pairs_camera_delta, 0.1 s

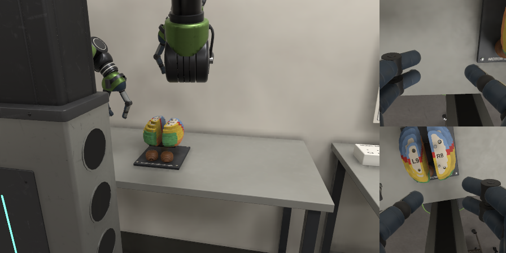R -62 -198 963, 0 95 32, 96 9 -28, 41, tips 0 -30 145, 12 29 147, -12 28 147. L -271 -48 1028, 0 95 33, 94 11 -31, 47, tips 0 33 146, 12 -31 146, -12 -31 146. Base. Camera 452, 0 -95 -32

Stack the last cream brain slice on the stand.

R: position x=+55 y=+8 z=-31 rotation rx=-0.1 ry=+15.4 rz=+5.2 grip=-1 thumb thumb_x=+0 thumb_y=+0 thumb_z=+0 index index_x=+0 index_y=+0 index_z=+0 middle middle_x=+0 middle_y=+0 middle_z=+0 | L: position x=-70 y=+26 z=+28 rotation rx=+6.2 ry=+20.5 rz=+7.4 grip=+1 thumb thumb_x=+0 thumb_y=+0 thumb_z=+0 index index_x=+0 index_y=+0 index_z=+0 middle middle_x=+0 middle_y=+0 middle_z=+0 | base forward=+0 left=+0 turn_left=+0.0
